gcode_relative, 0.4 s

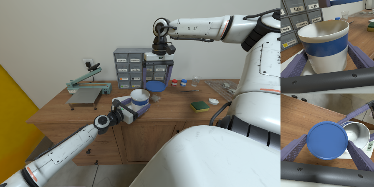R 381 -447 980, 1 1 -100, 59 81 1, 115. L 427 -380 870, 7 -98 -18, -100 -7 0, 101. Camera 131 -64 1240, 56 -59 -58, -72 -69 0

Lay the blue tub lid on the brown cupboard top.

T1 G91 G1 X-38.8 Y-63.8 Z-37.8 A0.0 B0.0 C0.0 S100.0
T2 G91 G1 X0.0 Y-0.1 Z0.0 A0.0 B0.0 C0.0 S88.0
